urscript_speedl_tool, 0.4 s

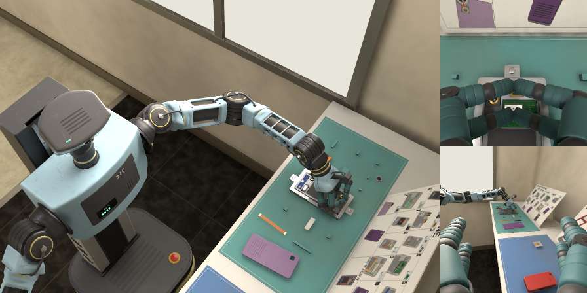R -307 1002 211, 79 7 61, 61 -10 -78, 112, tips 19 -66 131, 19 66 131, -19 66 131, -19 -66 131. L 333 1267 666, 50 78 -38, -61 0 -79, 0, tips 19 6 109, 19 -6 109, -19 -7 107, -19 6 107. Base. Camera 1290, -2 82 57, 100 3 0

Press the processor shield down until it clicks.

speedl(in_tool([-0.001, 0.001, 0.000, 0.00, 0.00, 0.00]), a=5) # right
rq_move(0) # right
set_thumb([0.000, 0.000, 0.000]) # right
set_index([0.000, 0.000, 0.000]) # right
set_middle([0.000, 0.000, 0.000]) # right
set_ring([0.000, 0.000, 0.000]) # right
speedl(in_tool([0.020, -0.002, -0.023, 0.00, 0.00, 0.00]), a=5) # left
rq_move(254) # left
set_thumb([0.000, 0.000, 0.000]) # left
set_index([0.000, -0.005, -0.003]) # left
set_middle([0.000, -0.003, 0.000]) # left
set_ring([0.000, 0.000, 0.000]) # left
set_base([0.000, 0.000, 0.000])
